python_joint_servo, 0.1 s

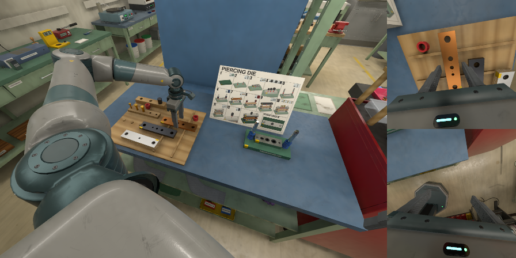R joints 67 54 -49 133 -85 115 -104, 439 -282 233, 0 0 -100, 0 -100 0, 128. L joints 85 77 -103 108 -97 73 -34, 488 505 54, -1 0 -100, -92 -39 0, 66. Torso joints 740. Base. Head 42 48. Camera 113 54 643, 49 44 -75, 67 -74 0
right.servo_j([1.168, 0.935, -0.856, 2.328, -1.482, 2.009, -1.814])
right.gripper.move(0.128)
left.servo_j([1.483, 1.338, -1.805, 1.888, -1.696, 1.278, -0.601])
left.gripper.move(0.066)
torso.move(0.740)
base.move(0.000, 0.000, 0.000)
head.move(0.734, 0.844)

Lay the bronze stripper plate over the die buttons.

left.servo_j([1.449, 1.329, -1.815, 1.875, -1.716, 1.237, -0.596])
